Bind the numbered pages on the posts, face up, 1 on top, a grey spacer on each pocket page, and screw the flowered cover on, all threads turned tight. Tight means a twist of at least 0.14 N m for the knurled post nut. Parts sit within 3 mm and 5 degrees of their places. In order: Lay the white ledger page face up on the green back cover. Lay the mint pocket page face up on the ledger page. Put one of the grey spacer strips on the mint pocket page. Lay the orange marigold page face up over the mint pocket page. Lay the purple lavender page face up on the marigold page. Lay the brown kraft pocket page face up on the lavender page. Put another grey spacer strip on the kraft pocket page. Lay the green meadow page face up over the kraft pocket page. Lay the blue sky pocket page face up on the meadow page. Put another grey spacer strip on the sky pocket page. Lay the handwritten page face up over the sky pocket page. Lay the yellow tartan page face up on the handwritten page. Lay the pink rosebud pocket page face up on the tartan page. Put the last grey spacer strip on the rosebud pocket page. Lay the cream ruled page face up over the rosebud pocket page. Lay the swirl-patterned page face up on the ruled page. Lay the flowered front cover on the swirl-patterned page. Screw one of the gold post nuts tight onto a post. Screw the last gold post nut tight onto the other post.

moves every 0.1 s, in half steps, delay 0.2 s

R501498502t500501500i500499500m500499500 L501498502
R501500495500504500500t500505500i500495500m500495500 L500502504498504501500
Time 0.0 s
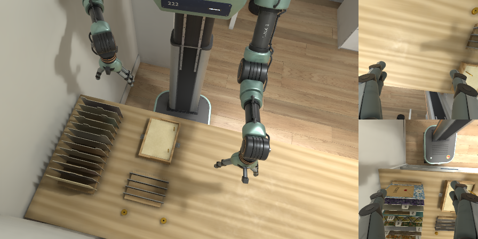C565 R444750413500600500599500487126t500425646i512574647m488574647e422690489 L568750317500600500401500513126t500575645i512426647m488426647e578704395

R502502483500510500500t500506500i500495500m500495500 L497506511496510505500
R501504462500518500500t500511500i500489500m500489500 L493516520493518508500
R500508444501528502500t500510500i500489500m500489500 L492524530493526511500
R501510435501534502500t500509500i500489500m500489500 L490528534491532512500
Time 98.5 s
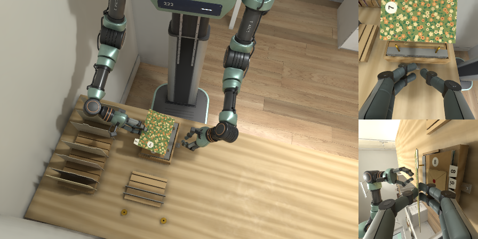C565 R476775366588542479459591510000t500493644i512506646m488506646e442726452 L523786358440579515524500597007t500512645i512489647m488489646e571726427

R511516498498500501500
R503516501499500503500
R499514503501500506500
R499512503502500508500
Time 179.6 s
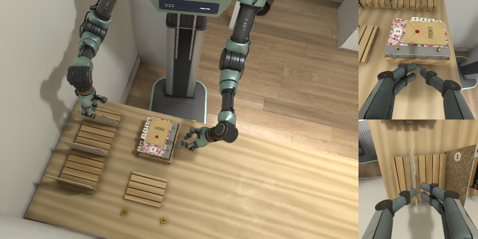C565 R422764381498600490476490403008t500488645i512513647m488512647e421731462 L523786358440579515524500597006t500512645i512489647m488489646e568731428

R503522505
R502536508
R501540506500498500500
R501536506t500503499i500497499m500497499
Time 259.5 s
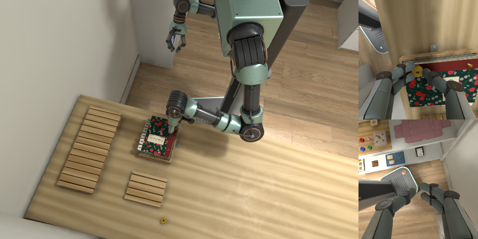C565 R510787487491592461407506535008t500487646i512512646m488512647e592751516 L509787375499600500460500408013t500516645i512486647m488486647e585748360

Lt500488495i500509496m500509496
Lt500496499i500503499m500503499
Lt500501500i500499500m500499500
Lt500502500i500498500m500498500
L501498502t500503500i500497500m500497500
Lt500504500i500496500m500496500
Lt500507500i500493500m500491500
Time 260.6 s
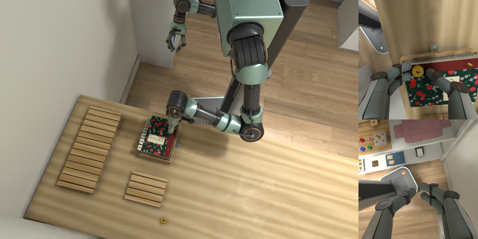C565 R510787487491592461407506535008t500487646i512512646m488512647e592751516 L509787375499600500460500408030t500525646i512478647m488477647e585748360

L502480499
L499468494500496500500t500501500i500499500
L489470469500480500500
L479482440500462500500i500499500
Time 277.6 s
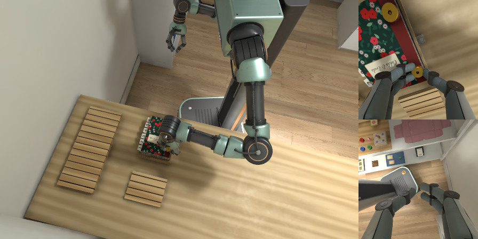C565 R510787487491592461407506535008t500487646i512512646m488512647e592751516 L503787348500600499571500429013t500516645i512486646m488486646e579721327

L499498503499616498500t500485494i500511496m500510496
L499498503499614498500m500511496
L499498503500616500500t500487494i500510496m500509496
L499498503500616500500t500489495i500509497m500508497
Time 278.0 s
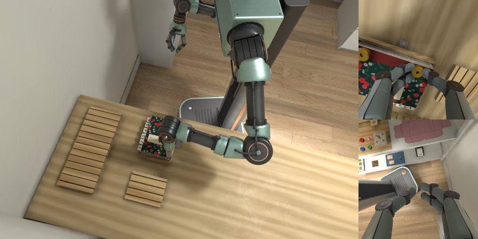C565 R510787487491592461407506535008t500487646i512512646m488512647e592751516 L503787348500600499494499400014t500516645i512485646m488486646e579721327

L500498504500616500500t500489496i500508497m500507498
L500498504500614500500
L502498503500616500500
L502498503500610500500t500491497i500507498m500506498
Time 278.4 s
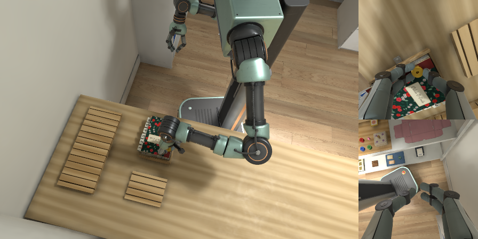C565 R510787487491592461407506535008t500487646i512512646m488512647e592751516 L503787348500600500422500438014t500517645i512485646m488486646e579722328

L502498503500568500500t500497499i500502499m500502499
Lt500501500i500499500m500499500
Lt500502500i500498500m500498500
L501498502500496500500t500503500i500497500m500497500
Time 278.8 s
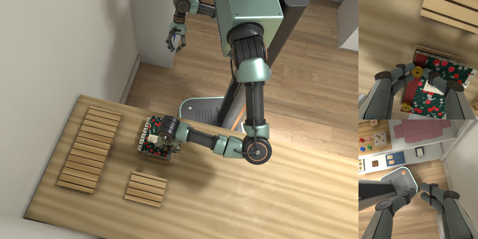C565 R510787487491592461407506535008t500487646i512512646m488512647e592751516 L503787348500600500400500504015t500517645i512485646m488486647e579722328

L501498502500472500500t500503500i500496500m500496500
L501498502500444500500
L502498499498416501500
L502498499497398499500m500498500
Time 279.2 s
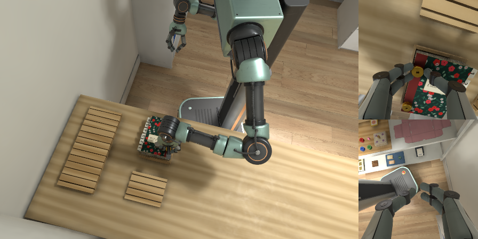C565 R510787487491592461407506535008t500487646i512512646m488512647e592751516 L503787348500600501400500498021t500520646i512482647m488483647e579722328

L502498499500388500500i500499500m500498500
L501498502500384500500
L503498501500384500500
L503498501498382501500t500501500
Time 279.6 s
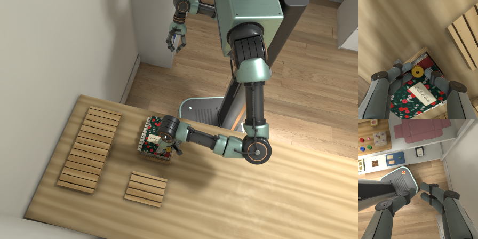C565 R510787487491592461407506535008t500487646i512512646m488512647e592751516 L503787348500600500425500434025t500521646i512480647m488480647e579722328

L503498501498384501500
L504498502500384500500
L504496502500384500500
L503498501500384500500
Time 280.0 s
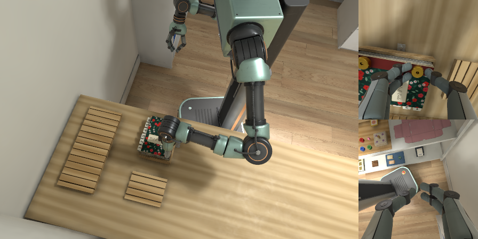C565 R510787487491592461407506535008t500487646i512512646m488512647e592751516 L503787348500600499499499400026t500522646i512479647m488479647e579721328

L501498502500384500500
L502498503500382500500
L502498503498384501500
L502498503498386501500
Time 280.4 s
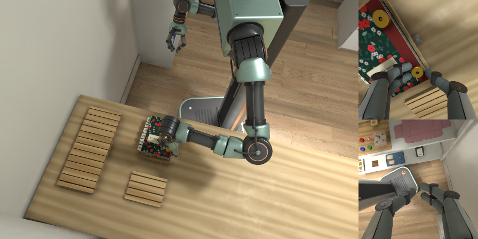C565 R510787487491592461407506535008t500487646i512512646m488512647e592751516 L503787348501600500575499433026t500522646i512479647m488479647e579721327

L502498503499384503500
L501498502501382502500
L501498502500384500500
L499498503500382500500
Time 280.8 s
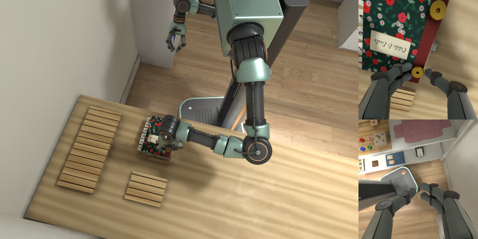C565 R510787487491592461407506535008t500487646i512512646m488512647e592751516 L503787348500600499600500500026t500522646i512479647m488479647e579721328

L499498503498384501500
L499498503498386501500
L501498502500386500500
L501498502500382500500
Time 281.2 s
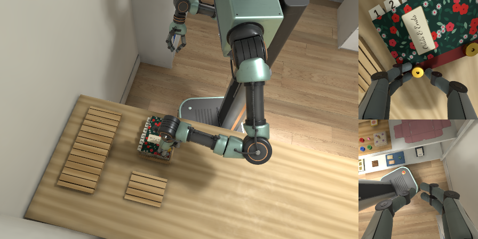C565 R510787487491592461407506535008t500487646i512512646m488512647e592751516 L503787348500600500557500582026t500522646i512479647m488479647e579722328

L501498502498384501500
L501498502498384501500t500496500i500504500m500505500
L501498502498384501500t500495500i500505500
L500498500500394500500t500495500i500505500m500505500
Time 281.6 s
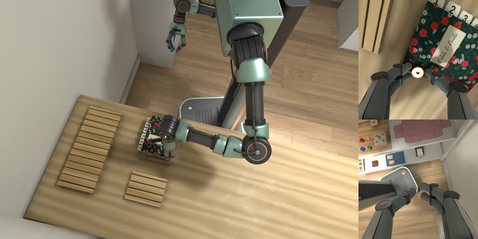C565 R510787487491592461407506535008t500487646i512512646m488512647e592751516 L503787348501600500477501597026t500522646i512479647m488479647e579722328

L500498500501432502500t500495500i500505500m500505500
L501498502500474500500t500500499i500501500m500505500
Lt500496499i500503499m500503499
L501498502t500489496i500507497m500507497
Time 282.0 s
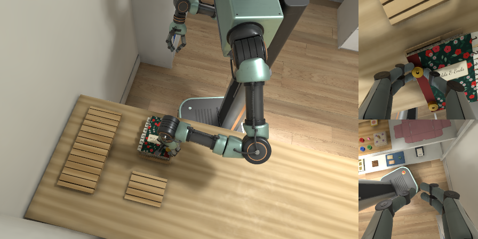C565 R510787487491592461407506535008t500487646i512512646m488512647e592751516 L503787348500600500419500559017t500518646i512484647m488484647e579722328

Lt500484493i500511495m500511495
Lt500483493i500512495m500512495
L501498502498504501500i500512496
L503496501498528501500
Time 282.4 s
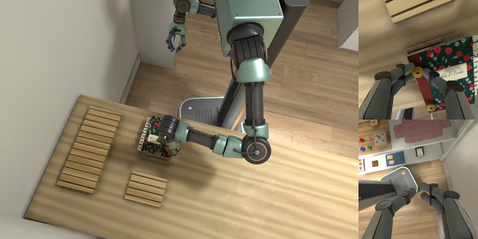C565 R510787487491592461407506535008t500487646i512512646m488512647e592751516 L503787348501600500418501557015t500517645i512485646m488486647e579723329

L503496501500556500500m500512495
L503498501500586500500
L504496502500604500500
L504496502500612500500
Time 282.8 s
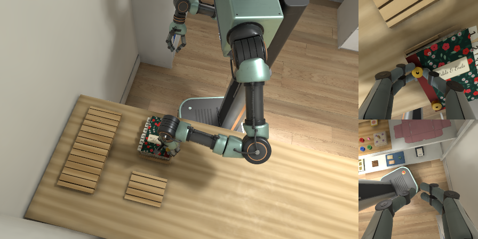C565 R510787487491592461407506535008t500487646i512512646m488512647e592751516 L503787348501600499431501572014t500516645i512486646m488486646e579723329

L503498501500614500500
L503496501498616501500
L503496501498618501500
L503496501500616500500
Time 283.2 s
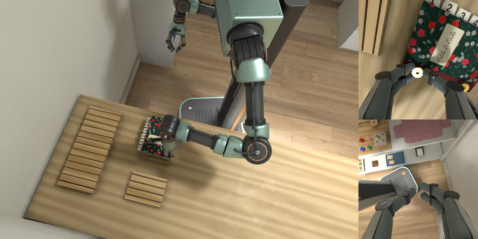C565 R509787487491592461407506535008t500487646i512512646m488512647e592751516 L503787348500600499503501600014t500516645i512486646m488486646e579722328

L503496501499616498500
L502496499499618498500
L502496499500618500500
L502496499500616500500
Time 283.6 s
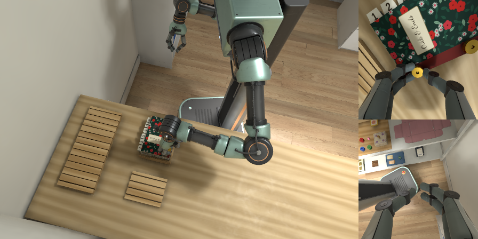C565 R510787487491592461407506535008t500487646i512512646m488512647e592751516 L503787348499600499569501572014t500516645i512486646m488486646e580721327

L502496499498616501500
L500496500498618501500
L500496500500616500500
L500496500499616498500
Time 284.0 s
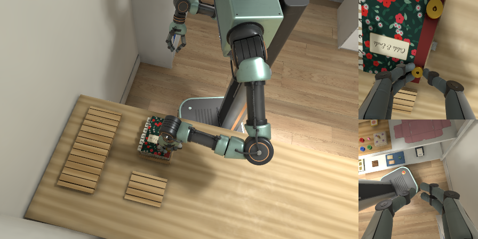C565 R510787487491592461407506535008t500487646i512512646m488512647e592751516 L503787348499600500600501495014t500516645i512486646m488486646e580719326

L500496500498614501500
L500496500498616501500
L498496501500618500500
L498496501499614498500
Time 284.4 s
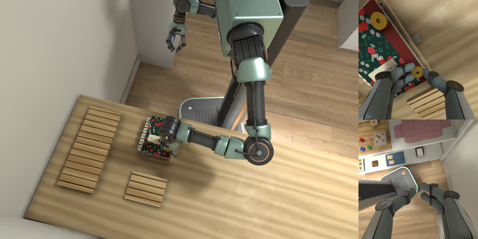C565 R510787487491592461407506535008t500487646i512512646m488512647e592751516 L503787348499600500555501417014t500516645i512485646m488486646e580718326

L499496503498616501500
L501496502498618501500
L501496502500616500500
L499496503499614498500
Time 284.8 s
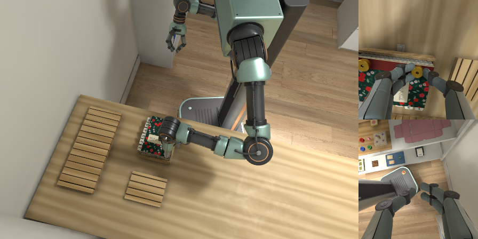C565 R510787487491592461407506535008t500487646i512512646m488512647e592751516 L503787348499600501484501401014t500516645i512485646m488486646e579719326

L500496504498616501500
L502496503498618501500
L502496503498608501500t500488496i500509497m500509497
L501496502500570500500t500496499i500503499m500503499
